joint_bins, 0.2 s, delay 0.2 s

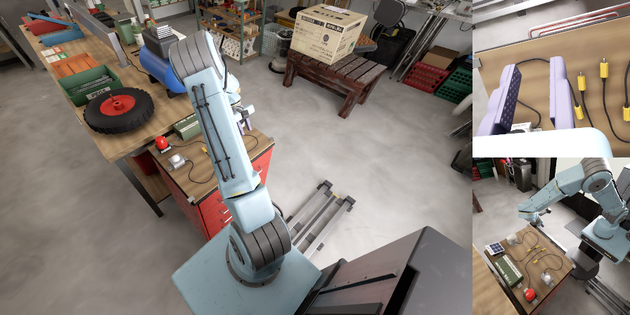R joints 15 46 -28 97 -22 80 -61, 408 -292 915, -53 3 -84, 5 100 0, 30. Torso joints 514. Camera -5 133 1495, 45 -42 -79, -68 -73 0

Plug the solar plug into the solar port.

122 152 128 102 125 151 127 107 128
